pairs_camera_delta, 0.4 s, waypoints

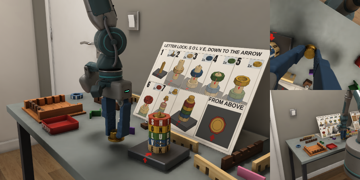R -64 114 783, 0 97 24, -73 -16 66, 31. Base. Camera 340, 0 -97 -24

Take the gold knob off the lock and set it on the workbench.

position x=+0 y=+23 z=+6 rotation rx=+0.0 ry=+0.0 rz=-0.1 grip=-30 | base forward=+0 left=+1 turn_left=+0.0
